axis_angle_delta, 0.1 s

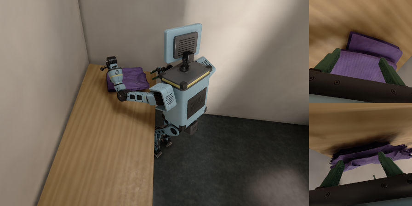R 466 -111 75, 41 74 -54, -87 49 0, 80. L 605 317 193, 13 2 -99, 90 -41 11, 90. Base. Camera -415 958 1436, 35 -49 -80, -67 -73 16

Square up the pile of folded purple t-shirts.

right position: -0.5 0.6 0.0; rotation: 0.01 0.03 1.00 1.5
left position: 0.0 -0.1 0.1
base: 0.6 0.5 -1.4
